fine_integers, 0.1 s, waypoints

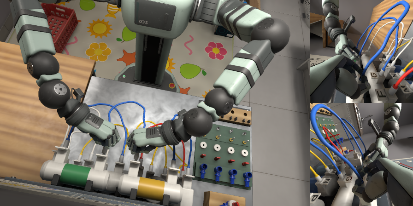R 633 -46 328, 47 23 -85, 0 97 26, 0, tips 15 29 90, 16 43 91, 6 37 55, -8 34 49. L 634 33 329, 47 -23 -85, 1 97 -25, 0, tips 16 -30 90, 16 -44 91, 5 -36 55, -8 -34 50. Base. Camera 755 46 956, -41 2 -91, -17 98 10
63311,-4582,32782,819,26340,3449,0,1533,2908,9019,1644,4335,9104,557,3693,5477,-840,3385,4936,63396,3291,32871,-771,26357,-3415,0,1557,-2976,8974,1583,-4433,9129,521,-3630,5492,-822,-3411,4970,0,0,0

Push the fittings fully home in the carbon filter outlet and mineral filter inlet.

64505,-4648,32770,768,26329,3460,55,1609,4463,8286,1875,2981,8286,556,3692,5346,-841,3429,4859,64507,3559,32850,-902,26328,-3393,0,1632,-4402,8281,1883,-3133,8334,517,-3626,5402,-823,-3511,4800,11,8,0
